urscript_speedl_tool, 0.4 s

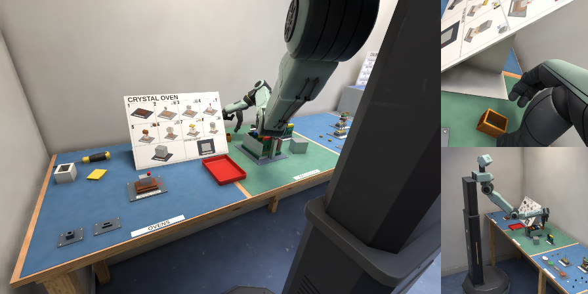R 70 413 1024, -12 99 1, -99 -12 8, 58, tips 19 17 149, 31 95 150, 8 95 150, -13 48 80. Base. Camera 483, 3 46 89, 100 -6 0

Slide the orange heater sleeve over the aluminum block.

speedl(in_tool([0.028, -0.008, 0.066, 0.00, 0.03, -0.23]), a=5)
rq_move(162)
set_thumb([0.000, 0.018, 0.000])
set_index([0.000, -0.021, 0.000])
set_middle([0.000, -0.022, 0.000])
set_ring([0.000, 0.000, 0.000])
set_base([0.000, 0.000, 0.000])
